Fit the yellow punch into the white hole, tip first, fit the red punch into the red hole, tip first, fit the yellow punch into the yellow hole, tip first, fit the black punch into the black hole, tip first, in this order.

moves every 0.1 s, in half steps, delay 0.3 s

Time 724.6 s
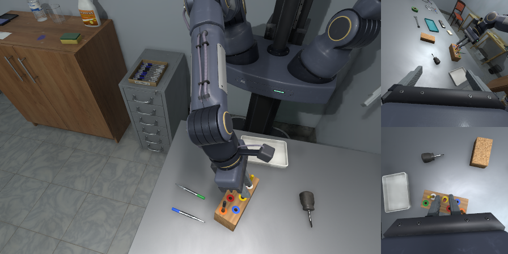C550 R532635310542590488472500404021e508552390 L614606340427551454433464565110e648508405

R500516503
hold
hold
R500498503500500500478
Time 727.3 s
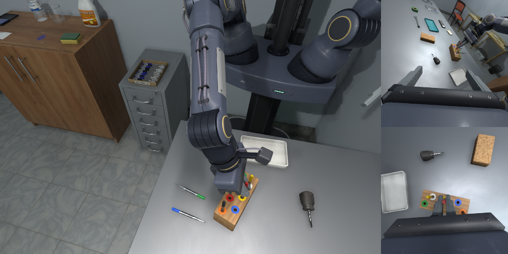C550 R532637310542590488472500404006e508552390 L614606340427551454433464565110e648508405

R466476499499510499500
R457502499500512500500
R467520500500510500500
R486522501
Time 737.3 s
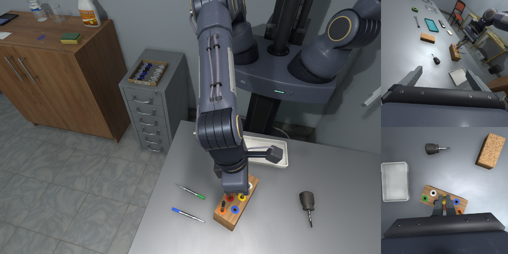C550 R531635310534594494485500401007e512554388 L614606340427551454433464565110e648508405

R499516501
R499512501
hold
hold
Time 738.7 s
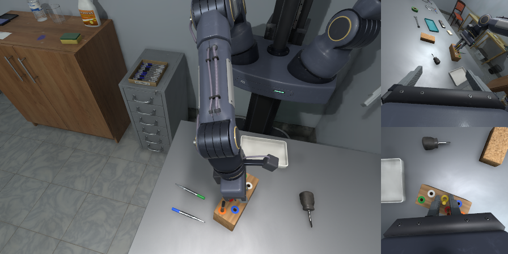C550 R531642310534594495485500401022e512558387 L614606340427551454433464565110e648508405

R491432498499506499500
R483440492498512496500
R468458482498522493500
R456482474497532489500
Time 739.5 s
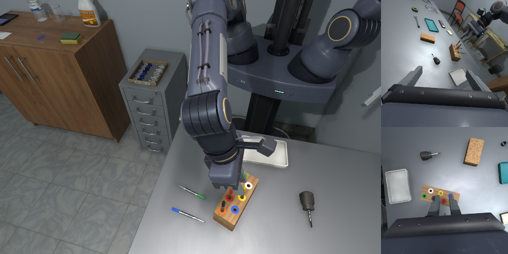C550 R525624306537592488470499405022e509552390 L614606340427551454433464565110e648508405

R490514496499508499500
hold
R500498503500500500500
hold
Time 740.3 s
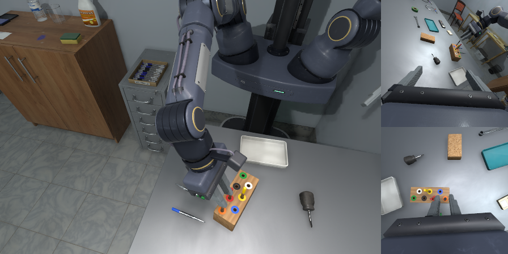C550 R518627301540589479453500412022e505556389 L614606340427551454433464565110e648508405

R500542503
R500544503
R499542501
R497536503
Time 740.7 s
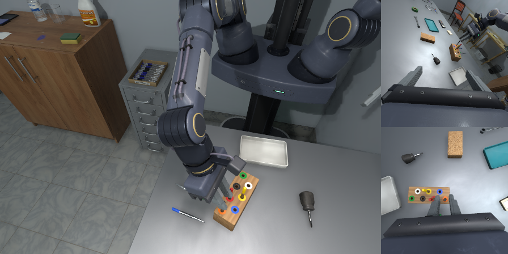C550 R518631301540589479453500412022e504558389 L614606340427551454433464565110e648508405

R500528503
R500516503
hold
hold
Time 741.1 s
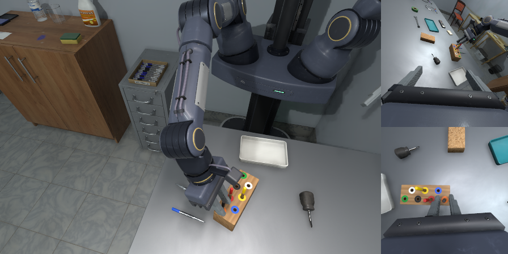C550 R518641301540589479453500412022e504563387 L614606340427551454433464565110e648508405

R500496503499500499478
R500498503
hold
hold
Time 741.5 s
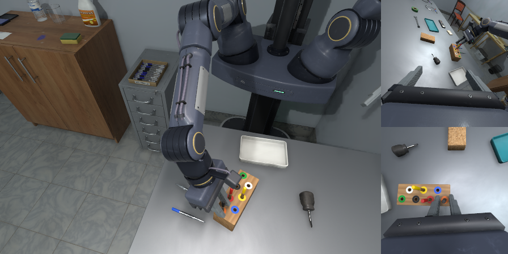C550 R518643301540589479453500412022e504564387 L614606340427551454433464565110e648508405

hold
hold
hold
hold
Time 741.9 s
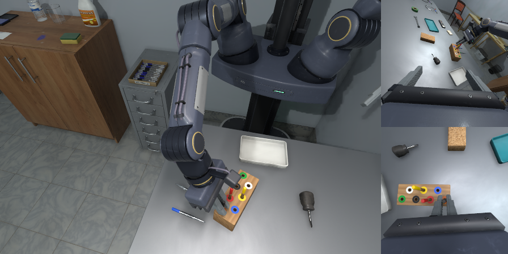C550 R518643301540589478453500412007e503564387 L614606340427551454433464565110e648508405

R499484501
R499470501
R500454503
R500448503
R500442503
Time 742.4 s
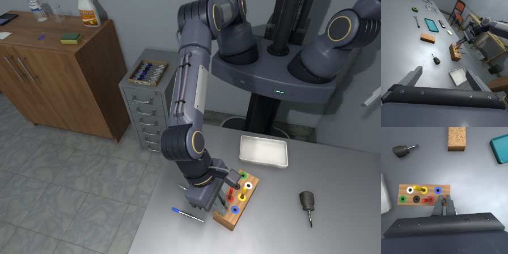C550 R518641301540589478453500412007e504563387 L614606340427551454433464565110e648508405

R499444507
R497450519
R496458534
R497472551
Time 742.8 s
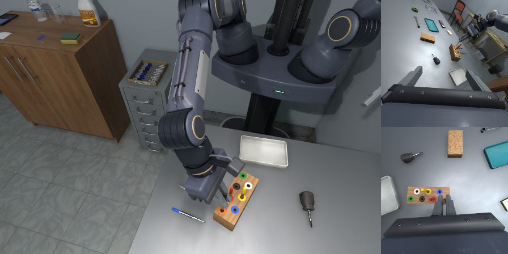C550 R518631301540589478453500412007e504558389 L614606340427551454433464565110e648508405

R502488561
R519496557
R539500546e500462527
R553506531e509476514
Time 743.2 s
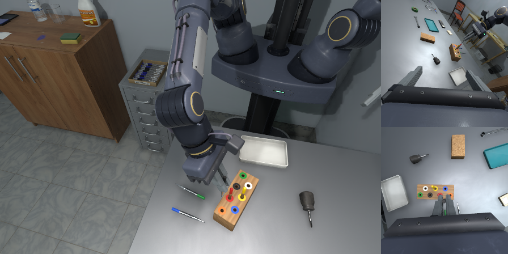C550 R517624307540589478453499412007e502548394 L614606340427551454433464565110e648508405

R551512521
R533520511
R516524506500498500500
R504516504
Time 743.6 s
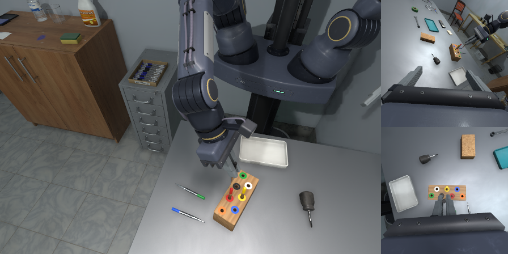C550 R524624317540589478453500412007e502539400 L614606340427551454433464565110e648508405

R500506503500500500500
hold
hold
R500506503
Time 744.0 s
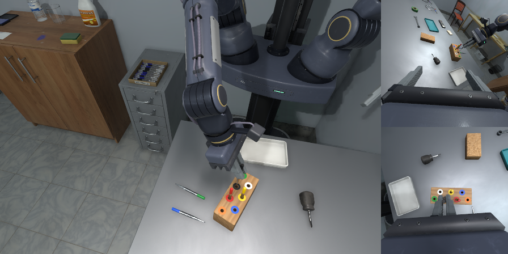C550 R529629318540589479453500411007e504539400 L614606340427551454433464565110e648508405

R500516503
R497524503
R499524501
R500526503
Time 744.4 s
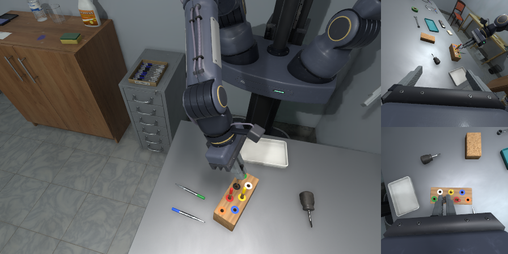C550 R529630318540589479453500412007e504539399 L614606340427551454433464565110e648508405

R500526503
R497526503
R499526501
R499522501
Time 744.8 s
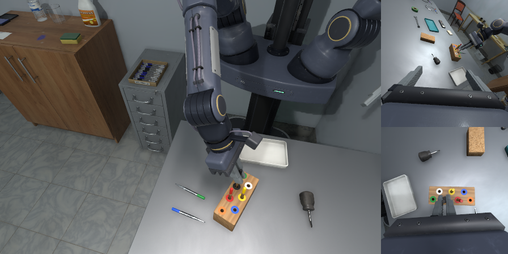C550 R529635318540589479453500412007e503542398 L614606340427551454433464565110e648508405

R499518501
R500514503
R500512503
R499506501
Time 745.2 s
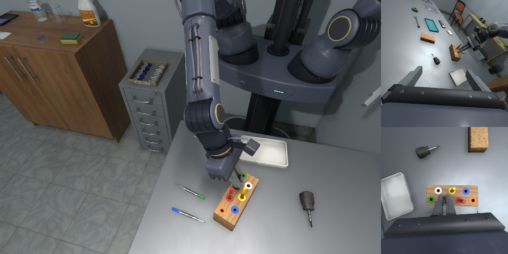C550 R529641318540589479453500412007e503545396 L614606340427551454433464565110e648508405

R499502501
hold
hold
R500500503500500500515
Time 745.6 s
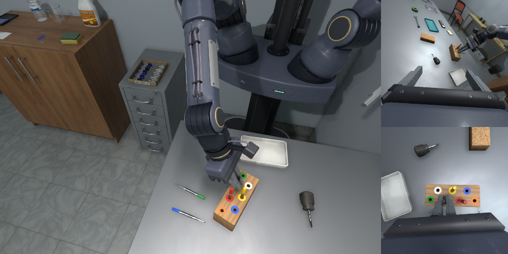C550 R529643318540589479453500412007e502546395 L614606340427551454433464565110e648508405

hold
hold
hold
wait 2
R499490501
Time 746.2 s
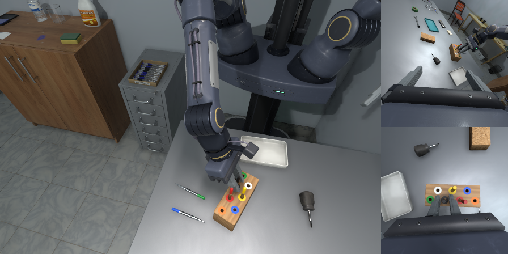C550 R529643318540589479453500412021e502547395 L614606340427551454433464565110e648508405

R499476501
R499458501
R500444503
R499434504
R497430506
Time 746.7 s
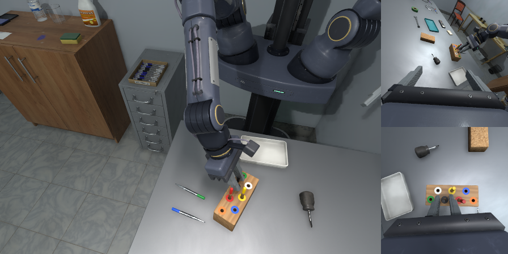C550 R529641318540589478453500412022e503545396 L614606340427551454433464565110e648508405

R486430509500500500540
R468428517500500500540
R450430528500500500540
R438434536500500500540
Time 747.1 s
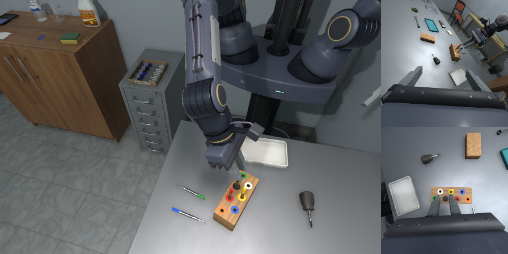C550 R528627318540589478453500412022e504539400 L614606340427551454433464565110e648508405

R441444533500500500540
R456460525500500500540
R475478515500500500540
R490490508500500500540
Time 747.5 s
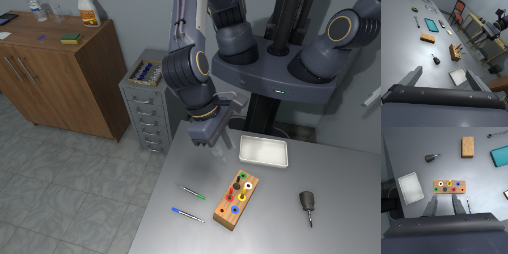C550 R520614323540589478453500412036e501531408 L614606340427551454433464565110e648508405

R499498504500500500540
R501500501500500500528
L500498503
hold
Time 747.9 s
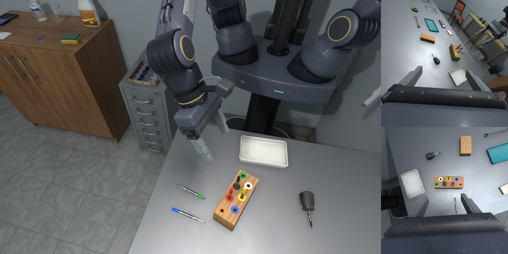C550 R513609326540589478453500412089e498528412 L614606340427551454433464565110e648508405

hold
hold
hold
hold
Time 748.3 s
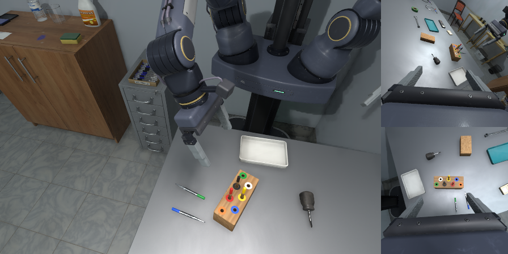C550 R513609326540589478453500412110e498529412 L614606340427551454433464565110e648508405

hold
hold
hold
hold
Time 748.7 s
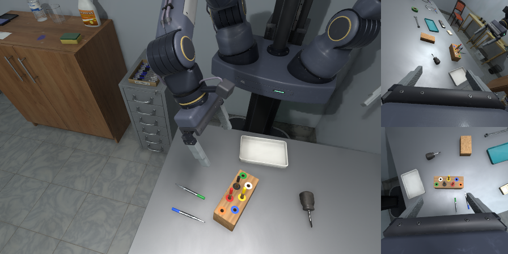C550 R513609326540589478453500412110e498529412 L614606340427551454433464565110e648508405

hold
hold
hold
hold
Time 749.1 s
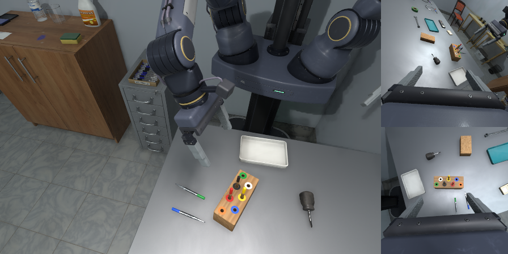C550 R514609326540589478453500412110e498529412 L614606340427551454433464565110e648508405

done
